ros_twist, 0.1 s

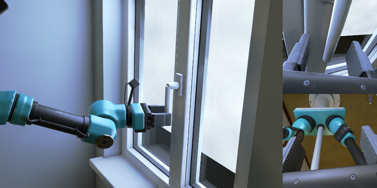R 353 -102 1474, 0 0 -100, 17 -99 0, 94. L 930 248 1226, 95 -32 0, -32 -95 0, 61. Camera 409 -609 1591, 44 85 -29, 89 -45 2

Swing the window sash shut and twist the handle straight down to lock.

right_twist: {linear: {x: 0.003, y: 0.004, z: 0.000}, angular: {x: 0.00, y: 0.00, z: 0.00}}
right_gripper: {position: 0.094}
left_twist: {linear: {x: -0.203, y: 0.069, z: 0.001}, angular: {x: 0.00, y: 0.00, z: 0.00}}
left_gripper: {position: 0.093}
